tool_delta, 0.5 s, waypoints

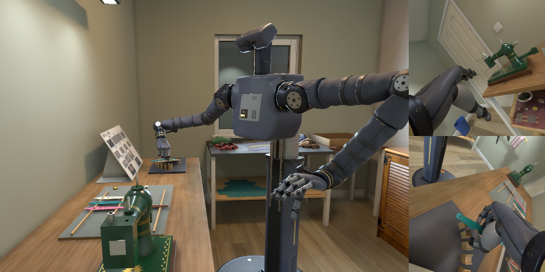R -231 385 1516, -2 100 1, 41 1 -91, 8, tips 17 29 106, 18 60 107, 6 43 71, -10 41 63, -21 40 57. L 222 307 685, -60 70 -39, 58 72 39, 96, tips 15 12 123, 21 -106 124, 4 -106 125, -13 -107 122, -28 -104 102. Base. Camera 459, 0 16 99, 100 1 0

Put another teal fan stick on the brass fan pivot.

R558411503500501489499t500500500i500499500m500500500r500499501l501500500 L500500500 B500500500
